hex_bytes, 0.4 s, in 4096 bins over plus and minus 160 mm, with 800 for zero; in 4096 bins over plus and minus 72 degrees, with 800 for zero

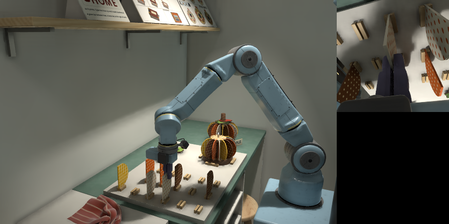R -2 469 910, 1 100 0, -88 0 47, 2. Base. Camera 581, 0 26 97, 100 0 0

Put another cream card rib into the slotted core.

7C480D42F804804A95FFF800800800
